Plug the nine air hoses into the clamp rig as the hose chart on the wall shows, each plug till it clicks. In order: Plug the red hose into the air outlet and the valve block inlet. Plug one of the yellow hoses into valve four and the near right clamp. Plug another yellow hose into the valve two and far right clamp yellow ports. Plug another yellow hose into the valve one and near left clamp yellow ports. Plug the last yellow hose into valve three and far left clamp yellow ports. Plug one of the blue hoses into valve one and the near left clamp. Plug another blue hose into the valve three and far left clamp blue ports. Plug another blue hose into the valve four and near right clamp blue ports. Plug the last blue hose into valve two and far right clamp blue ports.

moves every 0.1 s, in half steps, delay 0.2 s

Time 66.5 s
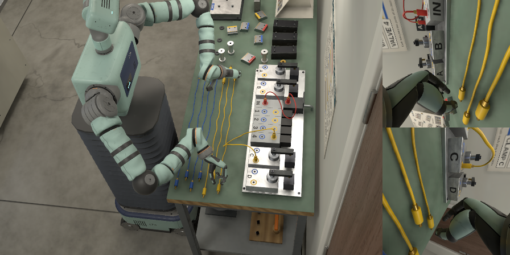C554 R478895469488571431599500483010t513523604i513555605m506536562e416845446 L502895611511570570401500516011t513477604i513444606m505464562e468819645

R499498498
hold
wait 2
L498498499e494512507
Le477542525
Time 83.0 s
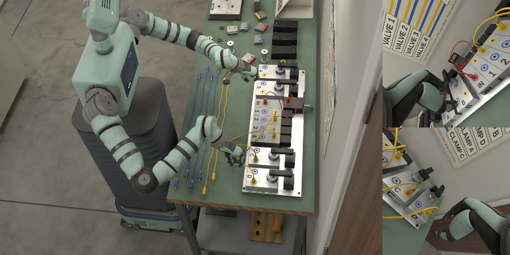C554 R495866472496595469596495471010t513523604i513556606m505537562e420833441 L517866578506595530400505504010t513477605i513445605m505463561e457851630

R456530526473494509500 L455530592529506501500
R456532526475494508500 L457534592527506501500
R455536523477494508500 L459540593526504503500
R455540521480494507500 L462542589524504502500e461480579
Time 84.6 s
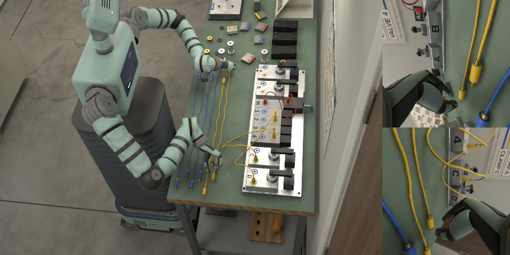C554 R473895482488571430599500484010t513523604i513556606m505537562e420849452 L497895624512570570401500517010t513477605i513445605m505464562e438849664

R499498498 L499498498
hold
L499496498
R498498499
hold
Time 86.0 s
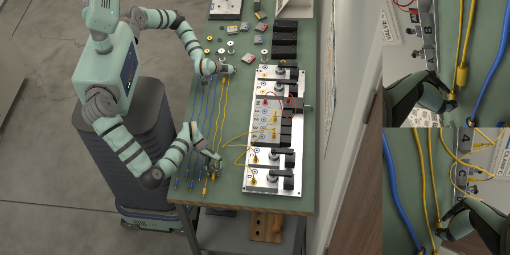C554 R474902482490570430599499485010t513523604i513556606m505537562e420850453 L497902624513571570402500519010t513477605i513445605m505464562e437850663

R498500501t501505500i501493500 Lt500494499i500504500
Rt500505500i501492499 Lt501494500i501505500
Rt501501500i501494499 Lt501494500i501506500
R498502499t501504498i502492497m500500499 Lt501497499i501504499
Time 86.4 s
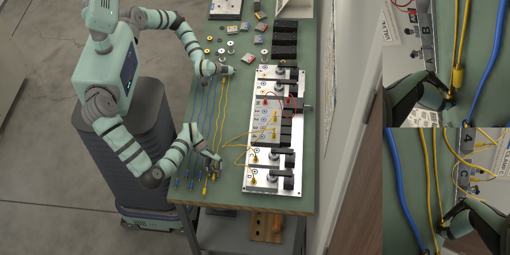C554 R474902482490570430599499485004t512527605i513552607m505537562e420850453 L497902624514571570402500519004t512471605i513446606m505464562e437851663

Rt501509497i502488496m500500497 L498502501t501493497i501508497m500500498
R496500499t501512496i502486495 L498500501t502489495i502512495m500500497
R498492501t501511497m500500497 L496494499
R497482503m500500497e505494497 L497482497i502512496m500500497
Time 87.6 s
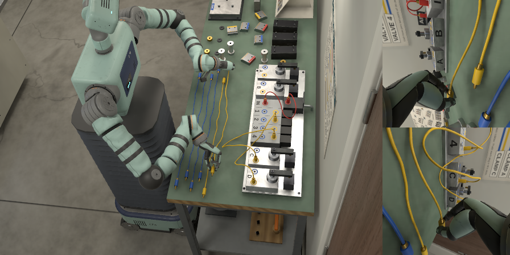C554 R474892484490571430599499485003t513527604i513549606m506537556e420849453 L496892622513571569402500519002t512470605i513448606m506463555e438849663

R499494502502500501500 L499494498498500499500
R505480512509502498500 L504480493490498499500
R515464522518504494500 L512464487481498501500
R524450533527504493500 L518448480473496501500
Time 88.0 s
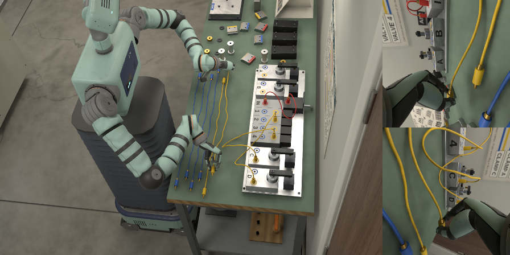C554 R474892484489572431599500485003t513527605i513549606m506537555e420849453 L497892622513572568402500519002t512470605i513448606m506463555e438849664

R531440541532504490500e523486506 L521438476468496502500e517478506
R533436542534506488500e527484509 L523436475467496502500e519476507
R533434542534506488500e526486511 L523434475465494501500e518478503
R533434542534504488500e526486513 L521436475465494501500
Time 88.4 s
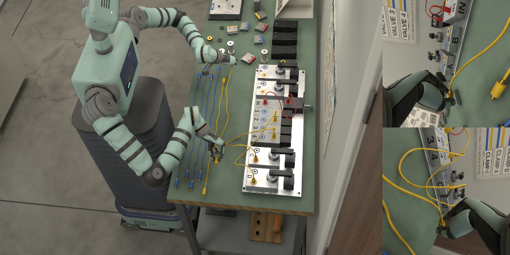C554 R481881492493585448598497481003t513527605i513549606m506537555e425847455 L501881616510585552401502516002t512470605i513448606m506463555e441845665

R533436542534504488500e527484515 L521436475465496501500
R534440544534506490500 L523440475465496501500
R538446545534506490500 L526444474465494501500
R544450547534504488500 L526450472465494501500
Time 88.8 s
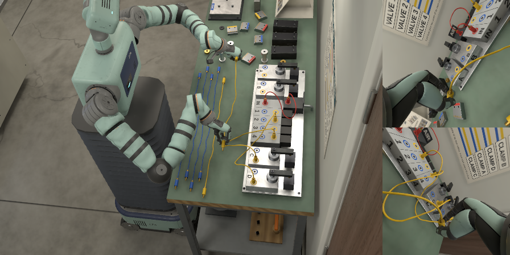C554 R489868502498596472597494476003t513527605i513549606m506537555e431844459 L506868610508596528401505511002t512470605i513448606m506463555e445841665

R549454548534504488500t501509498i501492498 L528454472465496501500
R553460551534506488500t501510497 L528460472465496501500
R557466552534506488500t501511497i502490497m500501498 L530466471463496501500t501494498i501506498m500500501
R564474556535504486500t501511496i502488496 L533474469463494501500t501492498i501507498
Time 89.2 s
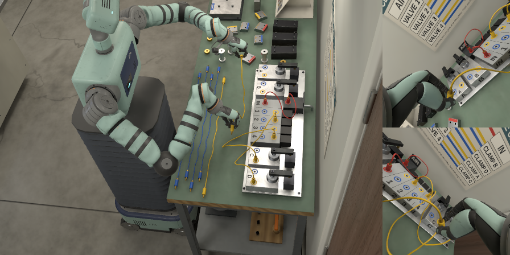C554 R500858514505600497595494470003t513528605i513549606m506537555e437841465 L512858603505600501400505506002t512470605i513448606m506463555e448839663

R570480557535504486500t501512496i502487495 L533482467465494499500t501491497i501508497m500499499
R574488557534506488500m500500499 L533488467467496500500t501490497i501509497
R576496557532506488500i502488496 L535494468467496500500t502489497i502510497m500500498
R578500558530504487500t501511496 L535500468469496500500t502489496i502511496m500500498
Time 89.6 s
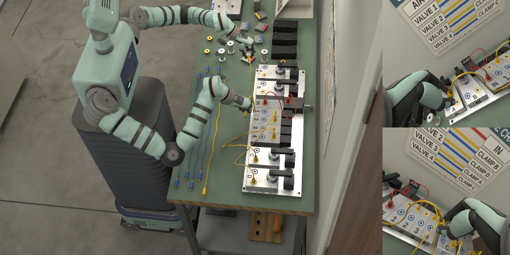C554 R515853527513597522593495465003t513528604i513549606m506538554e443840474 L520853596504597475400505500002t512470605i513448605m506463555e450842658

R578504558530504487500 L533504469469496500500
R576514557532506488500 L533514469467494500500t501489496
R569528551532506488500 L530528473467494500500
R547552533528504487500 L520554480471496499500
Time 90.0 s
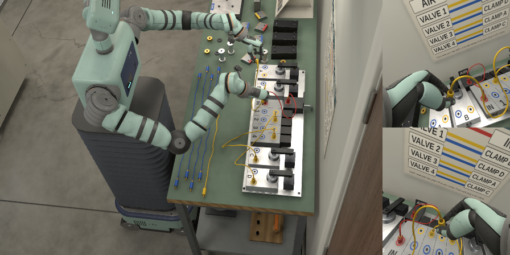C554 R533854541521588543592497460003t513528604i513549606m506538553e448837487 L528854588504588452400503496002t512470604i513449605m506463553e451847652

R523576516523504490500e487526517 L509576490477496500500
R505588503519504492500e483532510 L499584496482496499500
R497586497514504493500 L497584497486498498500
R495570495512502495500 L495568497490498499500t502490497i501509497
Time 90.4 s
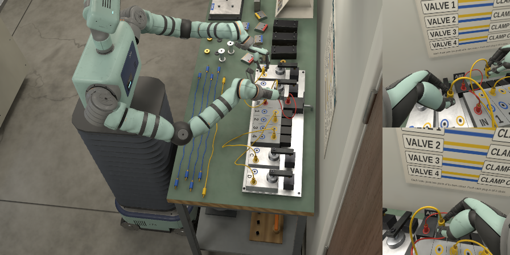C554 R543867549528576558590500457003t513528604i513549606m506538553e446841492 L533867584505576435400500493002t512470604i513449605m506463553e445856648

R497550495507500496500 L494548492492498500500t502492498i501508498
R497530497t501508498i502491497 L494528482i501507498
R497514497502502499500t501505499i501494498 L494514474t501495498i501505499m500500501
R497504497m500500501 L495504480m500500502
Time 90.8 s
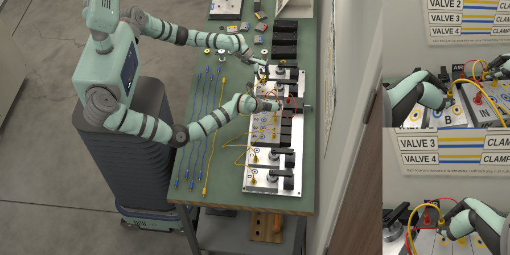C554 R543880548531571563590500456003t513528604i513549606m506538553e444845494 L532881583506571430400500492002t512470604i513448605m506463553e441861645

R497500497500500500500t500506498m500499502
R496496499 Lt501494499m500500502
hold
hold
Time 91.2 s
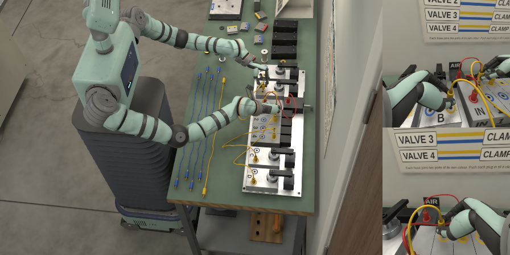C554 R543882548531571563590500456003t513527604i513549606m506537554e443846494 L532882580506571430400500492003t512470604i513448605m506463555e441862643

hold
hold
hold
hold
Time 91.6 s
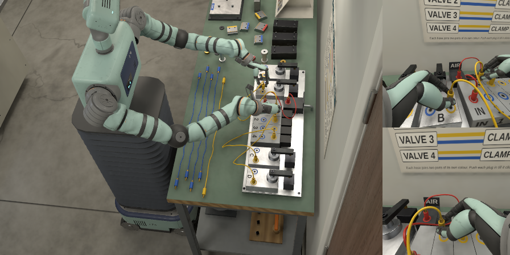C554 R543882548531571563590500456003t512527604i513549606m506537555e443846494 L532882580506571430400500492002t512470605i513448605m506463556e441862643

hold
R497500497 L495498495
R497504497 L492500490
R497504497t502506499m500500501 L494502492
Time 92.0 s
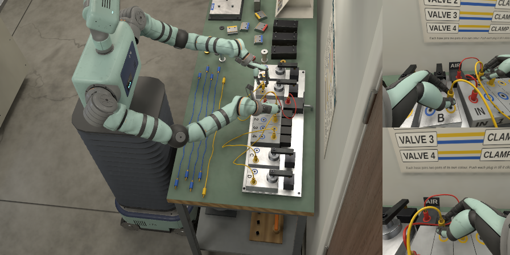C554 R543882548531571563590500456003t512527604i513549606m506537555e443846494 L532882580506571430400500492002t512470605i513448605m506463556e441862643

R497504497 L497502497
R496504499 L498502499
R496504499 L498504499
R496502499 L498504501
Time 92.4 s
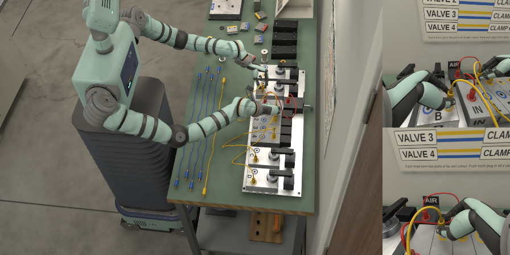C554 R543884548531571563590500456003t513527604i513549606m506537556e443846495 L531883579506571430400500492002t512470605i513448605m506463556e440862642

R496502499 L498502501
hold
hold
Rt500507498
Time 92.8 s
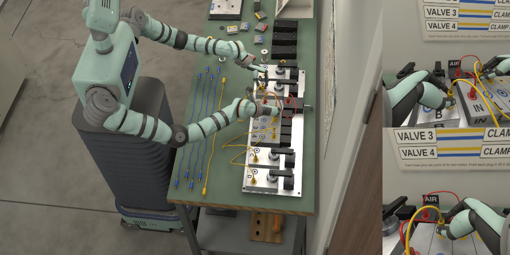C554 R543885548531571563590500456003t513527605i513549606m506537556e443847495 L531885579506571430400500492002t513470605i513448605m506463556e440863642

hold
Rt500510497i501491497 Lt501493498i501507498
R497498497t501515495i502485495m500500499 Lt501489496i501511496m500500499
Rt502522491i504479491m500501499 L499498502i501512496
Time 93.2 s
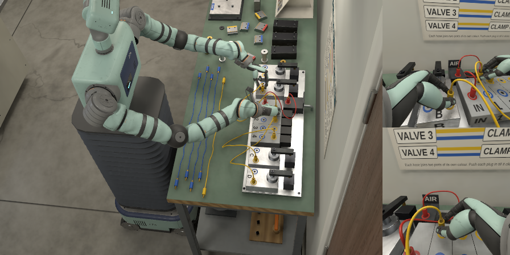C554 R543885548531571563590500456003t513527604i513549606m506537556e443847495 L531885579506571430400500492002t513470605i513448605m506463556e440863642

R496502499t503524490i505477489m500501498 L499502502t501489496m500500498
R496508499t503524489i505476488 L498508499
R496510499m500500498 L498510499t501487495i502512496m500500498
R498510499 L498510499t500485494i502515495
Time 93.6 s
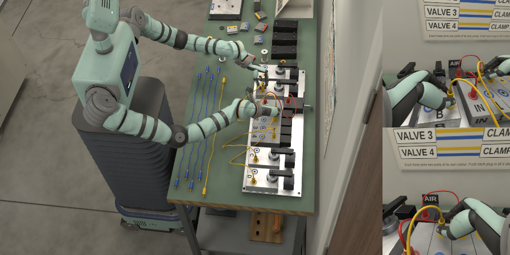C554 R543885548532571563590500456002t513529604i513549606m506538554e443847495 L532885579506571430400500492002t513470604i513448605m506463554e440863642

Lt500483494i503517494
Lt500481492i503519492
R498500501 L499500498t501479491i504522491
R498498501 L499496498t501477490i505524490
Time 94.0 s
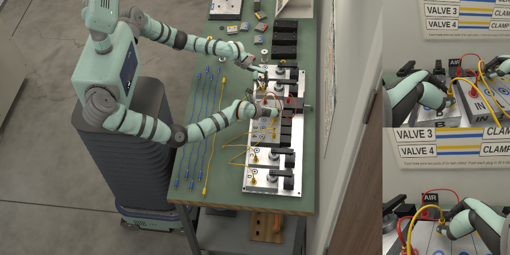C554 R543886547532570563590500456001t514529604i513549606m506538553e443847495 L531886579506571430400500492001t514469604i513448605m506463553e440863642

R498498499
hold
hold
R498498501498500501500t501518493i503481492 L498498499504500501500t501482493i503518493
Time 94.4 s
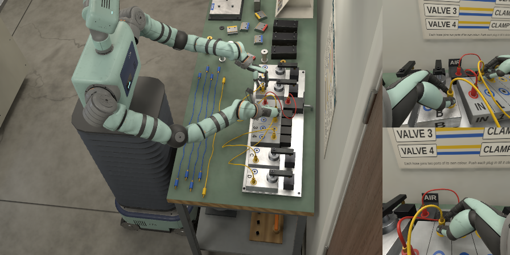C554 R543886547532571563590500456002t513529604i513549606m506537553e443847495 L532886579506571430400500492001t513469604i513449605m506463553e440863642

R498496501493500504500t500506498i501493498 L499496498508500500500t500494498i501506498
R498496501485500509500t500499500i499500500 L499496498516500502500t500501500i500499500
R499494502479500509500t500499500i496501500 L499494496522500502500t500501500i500499500
R501490504474500512500t500498500i498502500 L499492496528500503500t500502500i500499500
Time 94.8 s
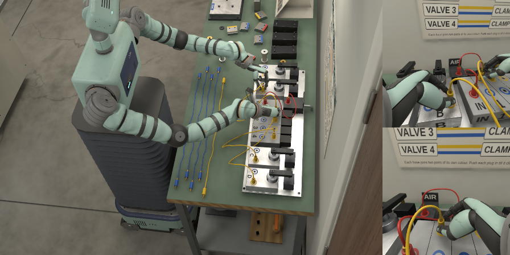C554 R542886547530574560590500456002t513528604i516550606m506537553e444845496 L532886579506574433400500492002t513470604i513448605m506463553e441862642

R501486504472500513500t501498500i499502499 L498486493530500504500t500502500i500498500
R499478504472500513500t500495500i499506499m500500502 L500478494532500502500t500505500i500496500m500500502
R499472504472500513500t500495500i499505499m500498503 L500472494532500502500t500505500m500502503
R497474503474500514500t499497500i499503500m500499506 L498472493529500501500i500499500m500502506
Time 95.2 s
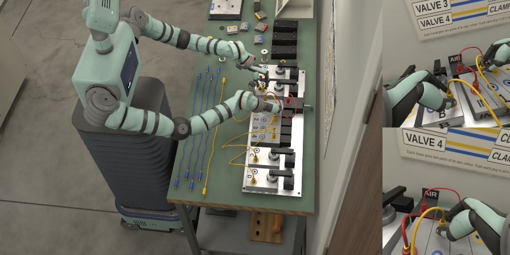C554 R543885548522587545590500456006t513526604i513552606m506537553e448839502 L532885579504587450400500492006t513473605i513446606m506463553e446859639

R498478501477500510500t499500500m500500504 L497478495524500502500m500501506
R496486499486500507500m500500503 L499486498516500502500m500500505
R496492499m500500502 Lm500500502
Lm500500502
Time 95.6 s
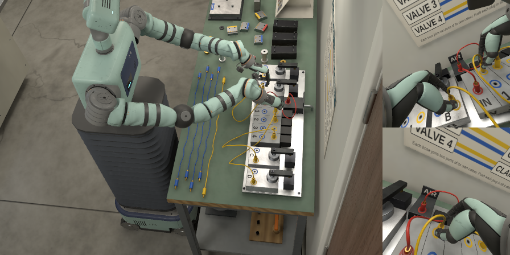C554 R543881548514595529590500456011t513522604i512556606m506536558e450832510 L532881579503595468400500492010t513477605i513444606m506465559e451856636

Rm500500502
hold
Rm499500502 Lm499499501
R494496498 L497496497
R495496497
Rm500501501 L497498497
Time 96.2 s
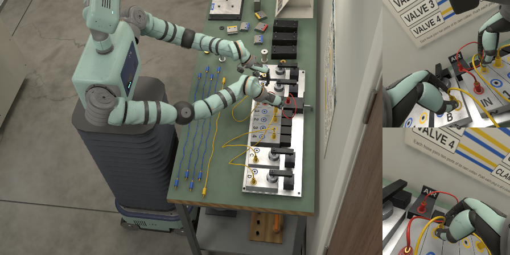C554 R543881548513595528590500456011t512523604i512556606m505536561e450832510 L532880579503595470400500492010t513477605i513444606m505464562e451856636

hold
hold
L496496499
Rt500504501i501494500 L498496499t499495500i500506500
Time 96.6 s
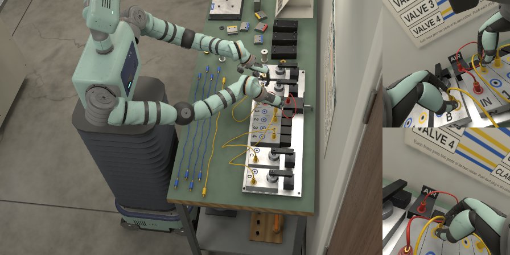C554 R543881548513595528590500456011t512523604i512556606m505537562e450832510 L532881579503595470400500492011t513477605i513444606m505464562e451856636

L500496500
R499498498t500504500i501493500 L500496500t500495500i501506500
Rt500506500i500495500 L500498500t500495500i500505500
R496498499t500504499i500496499 Lt500498499i500503499
Rt501508498i501493498m500500499 Lt501494498i501508498m500500499
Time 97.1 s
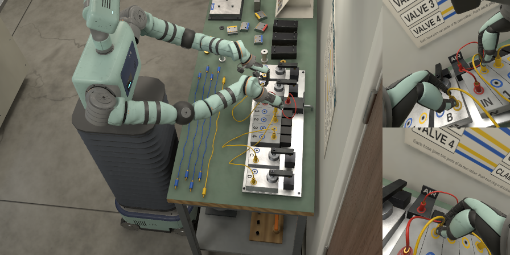C554 R543881548513595528590500456003t512527605i513549606m505537562e451831510 L532881579503595470400500492002t513472605i513451606m505464562e451856636

R495502497t500501500i500498500m500500501 L496500499t500499500i500502500m500500501
R495506497t501504499i501495499m500499500 L496506499t501495499i501505499m501500500
R495510497t501508498i502491497m500500498 L496510499t501491498i502508497m500500498
R497514497m500500497e502494507 L498516499t501489497i502511496
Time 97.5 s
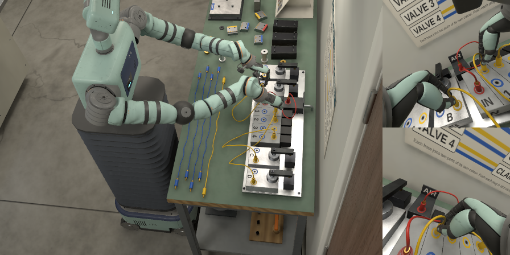C554 R543882548514595528590500456000t513530605i513547606m505537562e450831510 L532881579503595470400500492000t513470604i513453606m505464562e451856636

R497520497t500507498i501494498m500500497e502492507 L500520500t500493498i501506498m500500497
R499524496t500508498i500494498m500500497e500496508 L500524500t500492497i501508497m500500497
R501526496e499498512 L502528499
R501530496m500500497e499500512 L504530499t500493498i501507498m500500497
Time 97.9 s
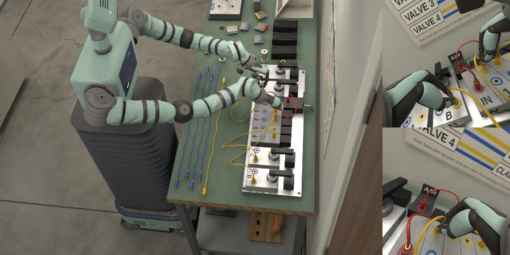C554 R543883548515595528590499456000t514530605i514546605m505536559e451830511 L532882579504595469400501492000t514470604i514454605m505464559e450856636

R503528497t499507498e497502510 L504524499
R499524496499502502500e499504504 L500522500i500507498m500499499
R499518498m500501498 L501518498
R499510498 L501510498
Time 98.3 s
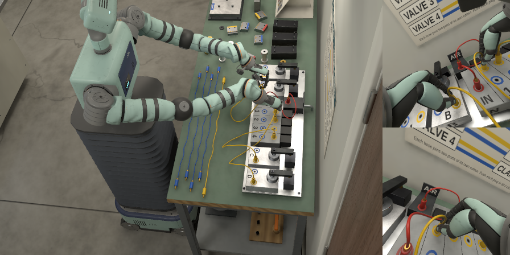C554 R543884548515595528590499456000t514530605i514546605m505537556e451829512 L532883579504595469400501492000t514469604i515453606m505463556e450857636

R499506498 L499506498
Ri501494498
Rt499506498
Ri501495498
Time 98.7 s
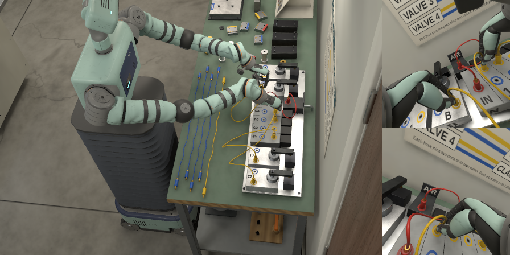C554 R543884548514595528590500455000t514530605i514546605m505538555e451829510 L532883579503595469400501492000t513470604i514454606m505463556e450857636

L498508499m500500499
R497502497t500507498i501493498 L498504499
R497494497m500500501 L498496499i501506498
R497490497t500504499i501496499 L498492499t500495498i501505498
R497488497t500501500i500500499m500500499 L498490499t500499499i500499499m500501502
R493472494498498499500t500499500i500501500m500500499 L496474501502500501500t500504500i499492500m500500503
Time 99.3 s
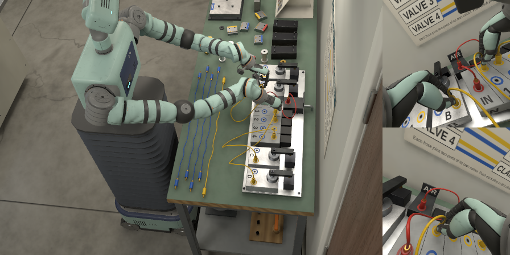C554 R543883548514595528589500455000t514530605i514546606m505538555e451830509 L532883579503595470400500492000t513470604i514454606m505463555e450857636

R490448489494498500500t500499500i499502500 L494448507506502500500t500506500i499490500
R479432478488498505500t500496500i499505500m500500501 L491432512513504499500m500500502
R463428461480496507500t500494500i499509500m500499504 L481426516521504499500m500500502
R446440447473492509500t499495500m500500504e501498432 L472438520529506499500
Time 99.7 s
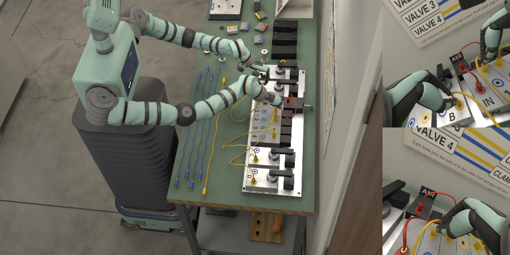C554 R542876546513596524590499456001t514529605i514547605m505538554e452829503 L532876581503596473400501493007t513475604i513447605m505463558e452854637

R432462437468492512500m500501503e495506433 L464460518535508499500m500500502
R423478432466492512500m500500504e488514435 L459478516537506499500m500500502
R419488431465492514500m500499503 L457488516537506499500
R419496429465492514500m500499503 L457494516535508499500
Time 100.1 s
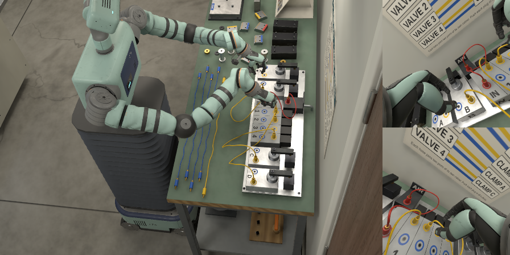C554 R530865534506600504592496461010t513523605i513555605m505538558e451831487 L526865586503600495400503498011t513477604i513445605m505463560e455851639

R419502429467492514500 L455500515535508501500m500500501
R422506428468492512500 L455506515535506501500
R422510426468494512500m500500501 L457510516533506500500
R422514426470494513500e467516444 L456512517529506499500
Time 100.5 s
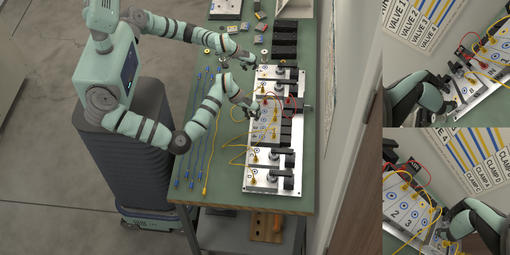C554 R512865518499598480595495469010t513523605i513556605m505537562e444836474 L517865590505598520400504504011t513477604i513444605m505463562e453852640

R424516426472494511500e461512442 L454516519527506501500
R424520426475496510500e455514443 L455520521527504501500
R427524425477496510500 L457522522525504500500
R429530424477496510500 L457526522523504500500
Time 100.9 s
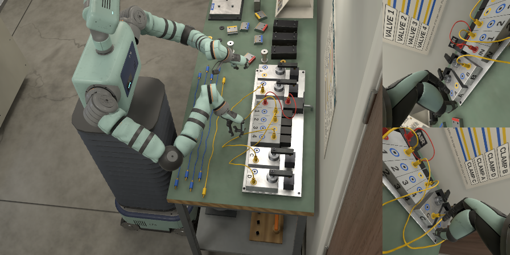C554 R496868501494591460597495475010t513523605i513556605m505537562e435840460 L507868595507591540401504509011t513477604i513444605m505463562e449856641

R431532424479496509500 L457530524523504500500
R431534424481498508500 L457534524520504501500
R431538424481498508500 L459536524518502501500e476508523
R438538430481498508500 L461536523519502499500
